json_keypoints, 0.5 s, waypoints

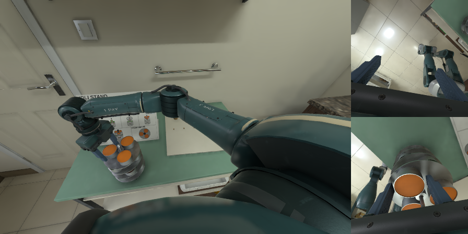R 474 21 174, -14 -11 -98, 64 -77 0, 65. L 277 401 502, 0 0 -100, 0 -100 0, 110. Base. Head -34 41. Camera 99 -47 596, 62 -42 -66, -56 -83 0
{"right": {"points": [490.5, 34.2, 291.7, 447.0, 53.8, 173.7, 501.1, -11.5, 173.4]}, "left": {"points": [277.0, 400.7, 621.8, 277.1, 335.8, 501.7, 277.2, 465.8, 501.8]}, "base": [0.0, 0.0, 0.000], "head": [-0.600, 0.721]}

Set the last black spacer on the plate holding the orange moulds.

{"right": {"points": [479.6, 13.2, 329.8, 445.2, 28.6, 211.1, 487.6, -22.5, 210.7]}, "head": [-0.598, 0.721]}
